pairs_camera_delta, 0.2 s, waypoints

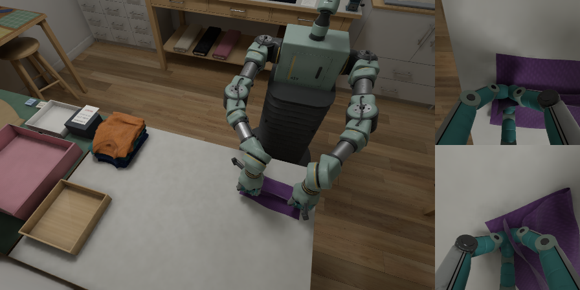R 125 182 911, 0 59 81, 98 -18 13, 0, tips 0 -6 143, 8 2 145, -5 3 144. L 312 231 873, 1 59 81, -97 18 -13, 0, tips 0 7 144, 6 -2 144, -9 -3 145. Base. Camera 863, 0 -59 -81

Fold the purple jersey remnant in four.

R: position x=+0 y=+1 z=-1 rotation rx=-0.4 ry=+0.0 rz=+0.0 thumb thumb_x=+0 thumb_y=-5 thumb_z=+2 index index_x=+0 index_y=+2 index_z=-1 middle middle_x=-3 middle_y=+1 middle_z=+0 | L: position x=+0 y=+1 z=+0 rotation rx=-0.4 ry=-0.4 rz=+0.3 thumb thumb_x=+0 thumb_y=+4 thumb_z=+0 index index_x=+2 index_y=-2 index_z=-1 middle middle_x=+2 middle_y=-1 middle_z=-2
